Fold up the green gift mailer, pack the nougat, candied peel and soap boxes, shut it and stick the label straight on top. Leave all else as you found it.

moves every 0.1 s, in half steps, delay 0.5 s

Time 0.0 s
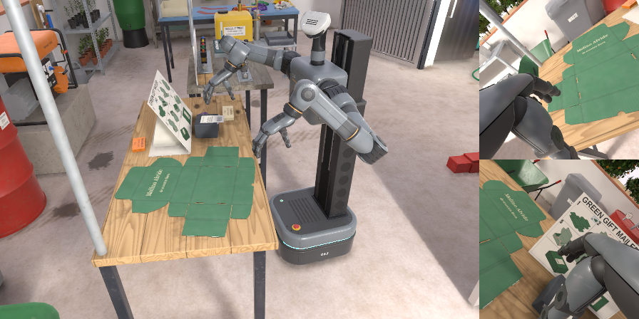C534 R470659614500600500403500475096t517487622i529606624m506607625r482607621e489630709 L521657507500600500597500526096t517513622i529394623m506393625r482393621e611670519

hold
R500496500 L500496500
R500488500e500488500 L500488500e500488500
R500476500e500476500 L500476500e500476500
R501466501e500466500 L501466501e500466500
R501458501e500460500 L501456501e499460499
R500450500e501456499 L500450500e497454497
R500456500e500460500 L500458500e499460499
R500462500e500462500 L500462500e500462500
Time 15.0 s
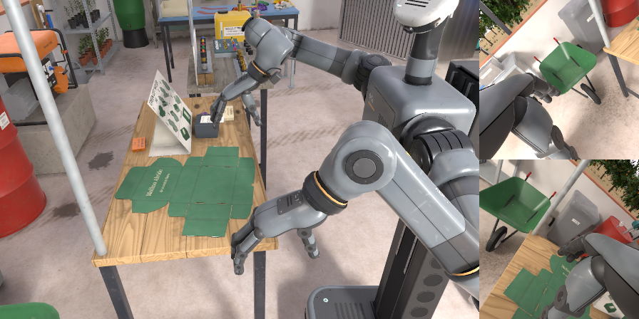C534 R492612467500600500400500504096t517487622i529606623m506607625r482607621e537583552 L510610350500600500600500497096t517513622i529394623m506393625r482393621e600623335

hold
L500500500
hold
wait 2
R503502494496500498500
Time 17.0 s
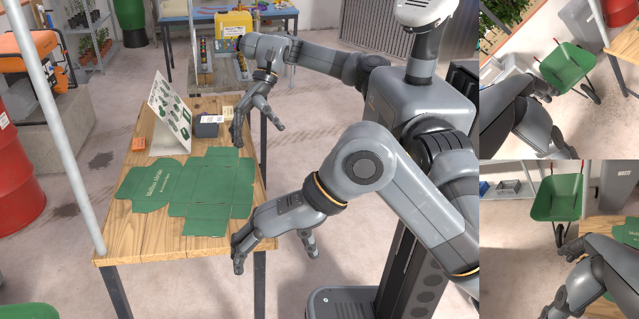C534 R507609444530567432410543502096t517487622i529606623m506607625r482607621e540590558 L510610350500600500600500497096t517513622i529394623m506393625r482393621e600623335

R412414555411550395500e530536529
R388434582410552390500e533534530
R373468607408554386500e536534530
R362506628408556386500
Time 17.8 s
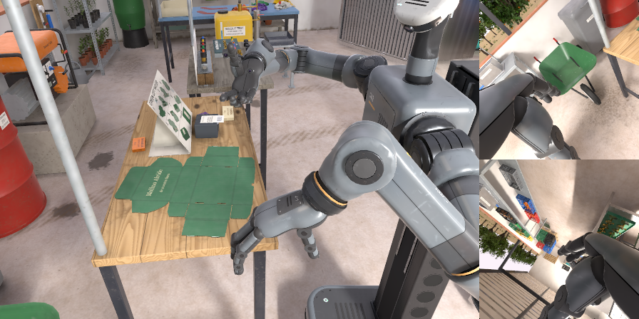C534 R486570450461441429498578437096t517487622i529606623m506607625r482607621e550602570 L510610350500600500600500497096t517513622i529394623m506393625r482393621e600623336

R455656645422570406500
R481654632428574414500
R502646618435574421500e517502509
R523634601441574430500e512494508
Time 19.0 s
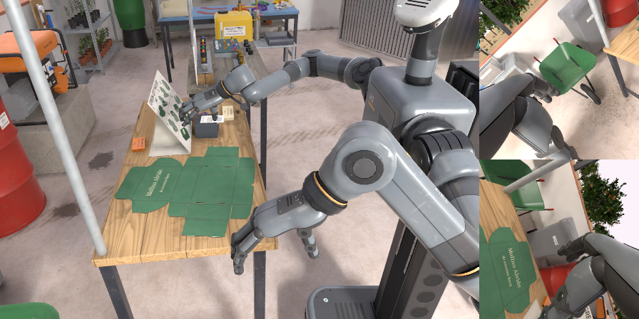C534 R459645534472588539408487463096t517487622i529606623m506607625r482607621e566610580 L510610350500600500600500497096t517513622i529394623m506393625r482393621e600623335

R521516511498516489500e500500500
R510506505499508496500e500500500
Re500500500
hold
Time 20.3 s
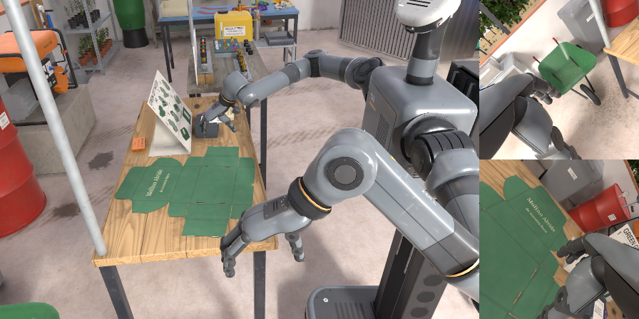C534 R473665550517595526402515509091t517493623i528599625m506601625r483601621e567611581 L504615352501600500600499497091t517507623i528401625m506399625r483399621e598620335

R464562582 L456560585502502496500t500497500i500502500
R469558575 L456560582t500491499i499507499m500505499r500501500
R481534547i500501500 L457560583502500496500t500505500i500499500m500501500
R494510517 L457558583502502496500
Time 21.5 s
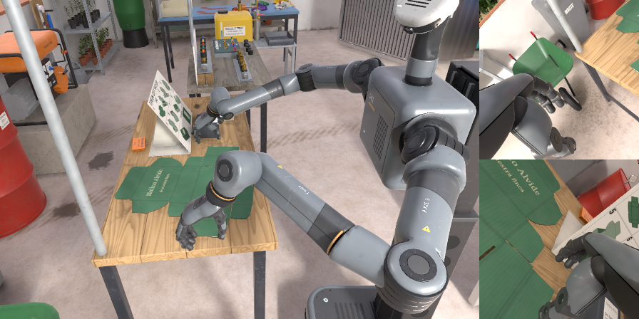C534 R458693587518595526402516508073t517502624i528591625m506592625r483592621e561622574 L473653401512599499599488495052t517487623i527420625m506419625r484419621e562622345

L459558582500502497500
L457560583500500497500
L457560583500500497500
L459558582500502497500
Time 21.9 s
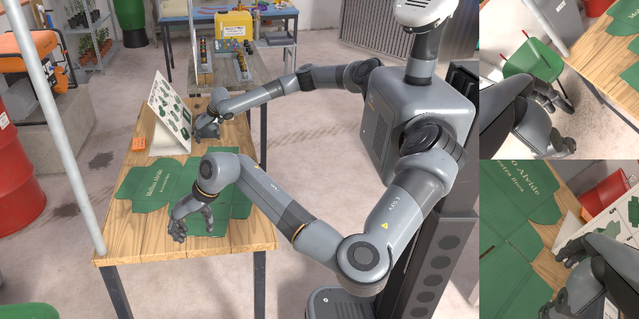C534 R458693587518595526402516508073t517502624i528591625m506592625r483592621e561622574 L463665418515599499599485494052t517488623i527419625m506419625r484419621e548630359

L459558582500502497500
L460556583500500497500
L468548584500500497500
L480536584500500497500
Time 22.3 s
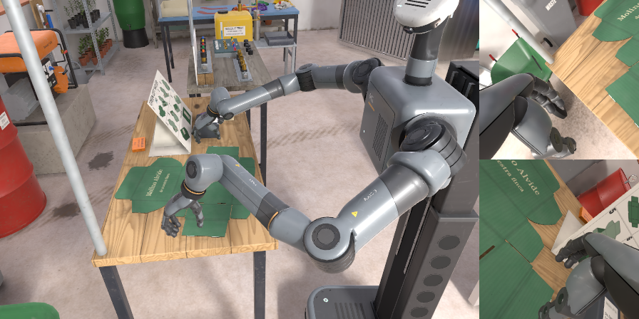C534 R458693587518595526402516508073t517502624i528591625m506592625r483592621e561622574 L454678436519598498598481493052t517488623i527419625m506419625r484419621e538634376

L504514586500502497500
L524494582500502497500
L521490552
hold
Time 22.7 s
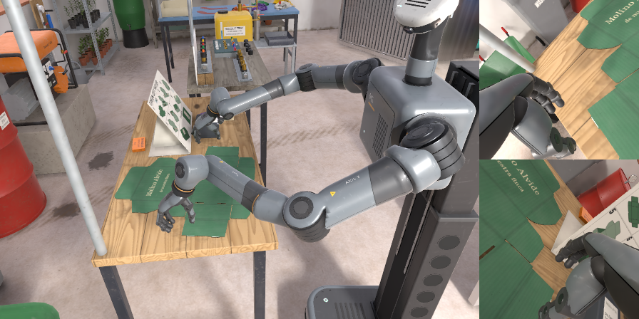C534 R458693587518595526402516508073t517502624i528591625m506592625r483592621e561622574 L445690453523597498597477492052t517488623i527419625m506419625r484419621e531634398

hold
hold
R500540500 L500538497500498500500
R501574499500498500500 L502574496
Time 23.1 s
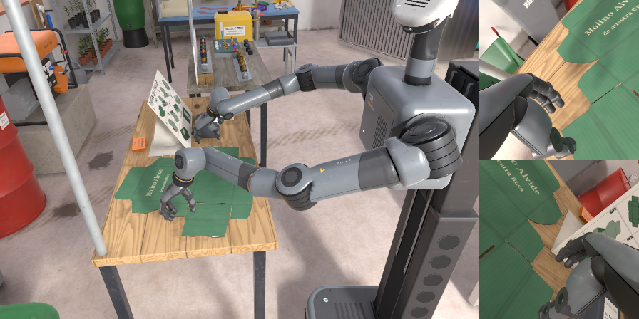C534 R458694587518595526402516508073t517502624i528591625m506592625r483592621e561622574 L445694472526597498596474491052t517488623i527419625m506419625r484419621e530631418

R501576499 L503574497
R497550500 L500550497
R501524499 L500524497
hold
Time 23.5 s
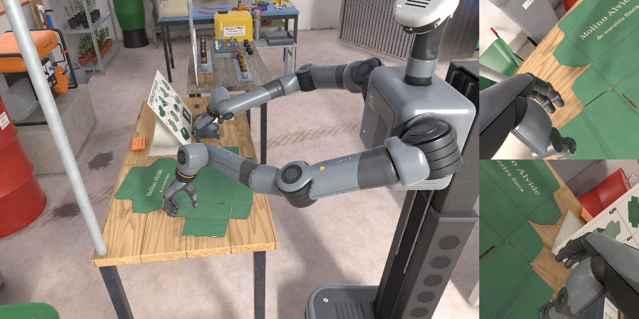C534 R457694587518595526402516508073t517502624i528591625m506592625r483592621e560623574 L445694473526597498596474492052t517488623i527419625m506419625r484419621e531631421

R501498499
hold
R499502499
R500506500
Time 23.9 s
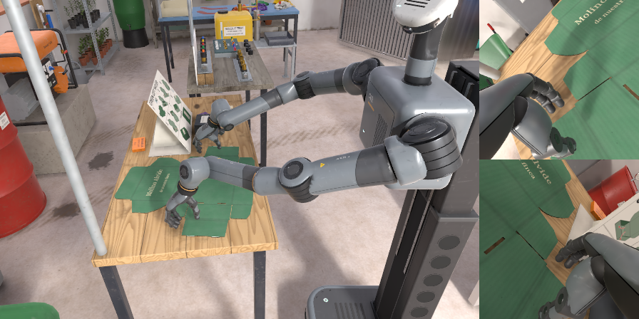C534 R457707587518595526402517507073t517502624i528591625m506592625r483592621e558628570 L446707473526596498596474492052t517488623i527419625m506419625r484419621e533632427

R500510500
hold
hold
hold
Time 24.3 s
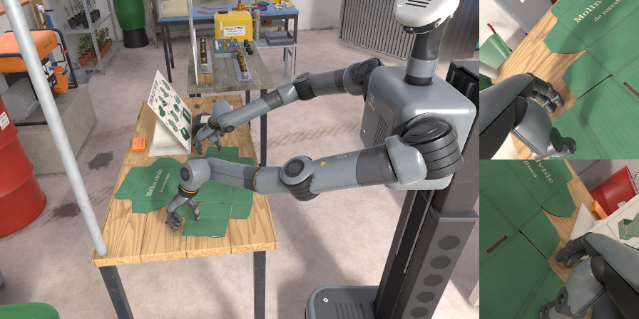C534 R458708587518595526402516507073t517502624i528591625m506592625r483592621e558629570 L446708473526597498596474492052t517488623i527419625m506419625r484419621e534632428

L499508501
L500512500e500492511
Ri500501500
R500504500 Li500498500
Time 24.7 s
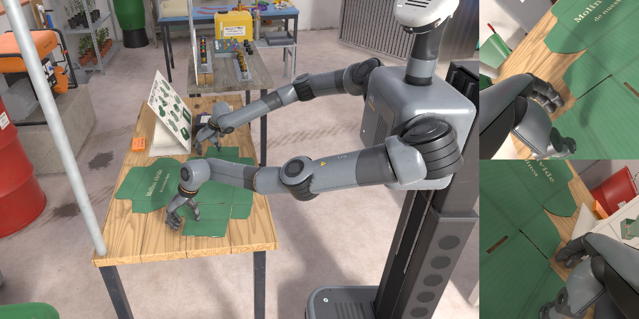C534 R458709587517595526402516507073t517502624i528591625m506592625r483592621e558630569 L446708473526597498596474492052t517488623i527419625m506419625r484419621e534632428

hold
hold
R510504488 L514508501i500497500
R519504474 L526504495500498497500
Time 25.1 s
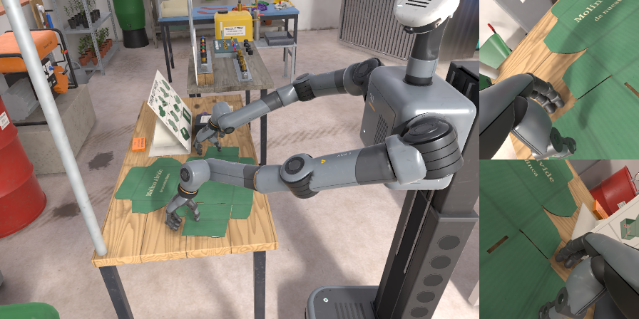C534 R458709587517595526402516507073t517502624i528591625m506592625r483592621e558629569 L446708473525597498596475492051t517488623i527421625m506419625r484419621e533631429

R513504458500494497500 L538504473500494497500
R501504448500488497500 L542504451500490497500
R495504442499486499500i500499500e496498498 L543504438500488497500
R495504442499486499500 L543504438500486497500
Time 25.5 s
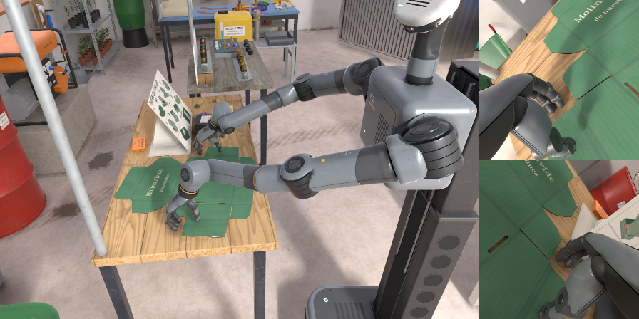C534 R458709587517595526402516507073t517502624i528591625m506592625r483592621e558630569 L446708473525597498597475492051t517488623i527421624m506419624r484419621e533631429

R497504443500486497500 L545502442500486497500
R498504442500486497500 L547502445499488496500i500501501
R499504443499486499500 L547502445497488497500
R501504442499486499500 L550504445499486499500
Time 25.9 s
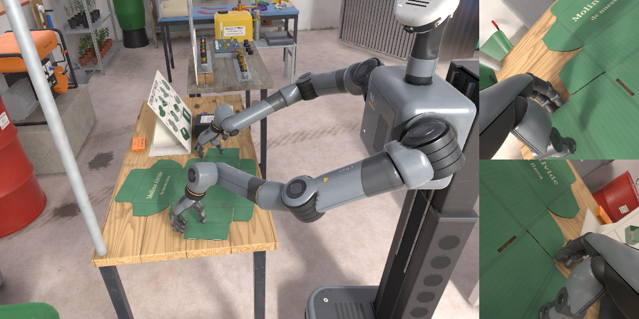C534 R460709580516595527401516504074t517502624i528592625m506592625r483592621e561630571 L452708468525597499597475496053t517488623i527418624m506419625r484419621e534639411

R502504441500486500500 L552504447500486497500i500501500
R505504441500486500500 L553504448500486497500
R507504442499486499500i500501500 L553506448500488497500
R505504444500486497500 L554508450499488499500e539506448
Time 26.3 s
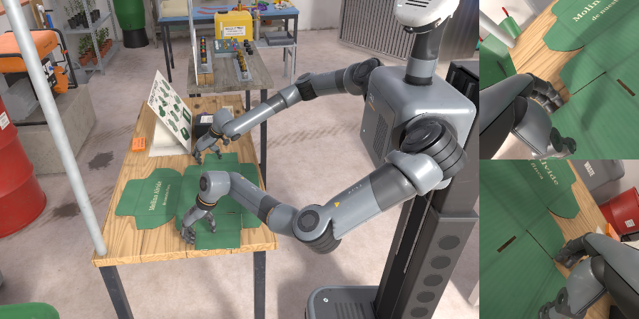C534 R459709568514595529401516494073t517502624i528591625m506592625r483592621e560630571 L462708456525597502597475505053t517488623i527418625m506419625r484419621e539645393

R508504444500486497500 L556510451497486497500e539504451
R509504442499486499500 L556508454499486496500i500501499
R509504442499486499500 L555504457500488497500
R512504442500486497500e492500494 L557500458500488500500i500500499
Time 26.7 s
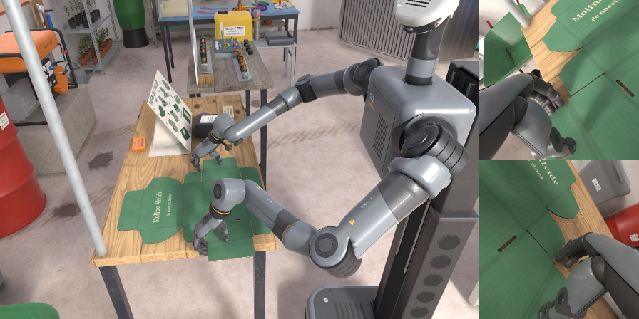C534 R459709556510595530402515485073t517502624i528591625m506592625r483592621e560631570 L473708446524597505596475515052t517488623i527419625m506419625r484419621e547649380

R515504443501486499500i500502500e493500495 L558500460500486500500i500499500
R515504445501486499500 L560500461499486499500
R515504445499486499500 L559500464500488497500
R516500450499488499500 L554496467500490497500
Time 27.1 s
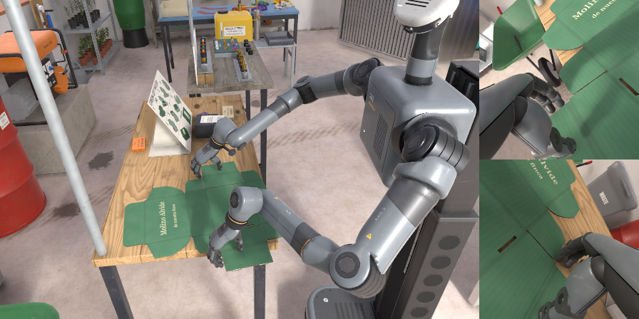C534 R460709545507595530404515475073t517502624i528591625m506592625r483592621e560632569 L485710436525597507594474524052t517488623i527419625m506419625r484419621e556650369

R508478471499492499500 L528472480500494500500e518482475
R499452490497494503500 L496446498501500504500
R509448498490496510500i500499500 L478448518507508510500
R530462491482494513500 L476464530512512516500
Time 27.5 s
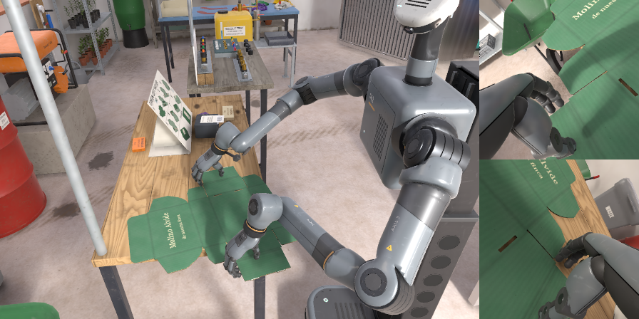C534 R463709533504595531407515466074t517502624i528591625m506592625r483592621e559633568 L497710427524597509591475533052t517488623i527419624m506419625r484419621e567651360

R550472484478492518500 L476478541516516520500
R560476477476490522500 L475488550520520525500
R563482474475488523500 L472492553522520526500
R562484473472488523500 L471494551520520528500
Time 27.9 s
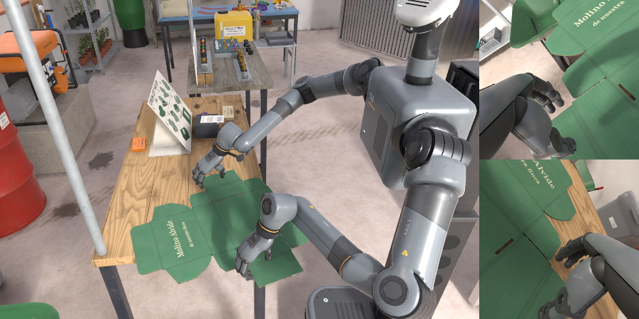C534 R464704526501595530409514460074t517502624i528592625m506592625r483592621e559631569 L504704423522597511590476537052t517488623i527419624m506419625r484419621e572648355

R560486474472488523500 L472496553521520529500
R562486476472488523500 L474496554521520529500
R563486474472490523500 L472496553520520528500e507516513
R563486474472490523500 L472498556520518525500e502520520
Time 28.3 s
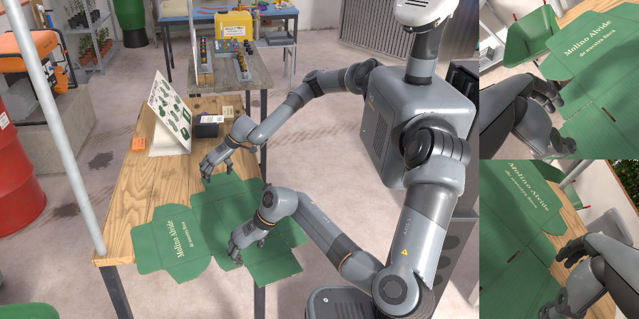C534 R473697523488598515411496454074t517502624i528592625m506592625r483592621e571629578 L498698432510598520596486524052t517488623i527419624m506419625r484419621e572648355

R563488474475490523500 L471506563518516522500e496530537
R565492476475492523500 L469514575513512518500e487538553
R571500483478496523500 L467520588508506509500e472540572
R581506488479504522500 L470524591504502504500e466534581
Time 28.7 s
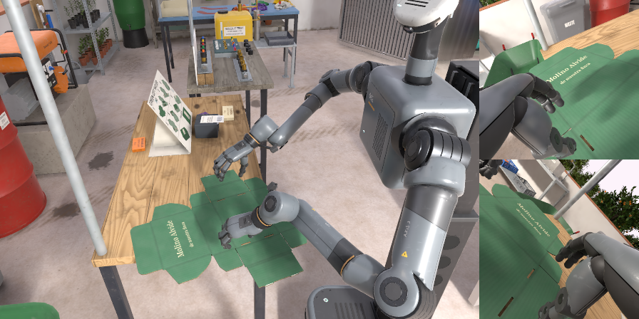C534 R485693516470595494418472450074t517502624i528592625m506592625r483592621e589632582 L491697444494594534600504508052t517488623i527419624m506419625r484419621e574651357

R591516492484512521500 L482516560e479520554
R598524494486518521500 L495506521
R604528494489522521500 L501500501
R599528495491522519500
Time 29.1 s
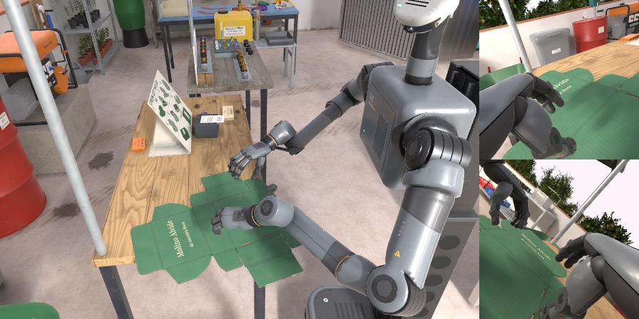C534 R499690510456586474429449452074t517502624i528592625m506592625r483592621e611642578 L484698457484587546598519497052t517488623i527419624m506419625r484419621e572657365

R561520498495516513500
R520510501
hold
hold
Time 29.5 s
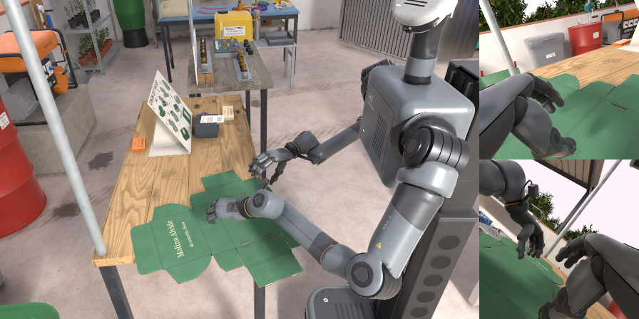C534 R520693508440573467436431466074t517502624i528592625m506592625r483592621e649651550 L479701470483586547598521496052t517488623i527419624m506419625r484419621e567662376

hold
hold
R503500497
R501502499 L499500499
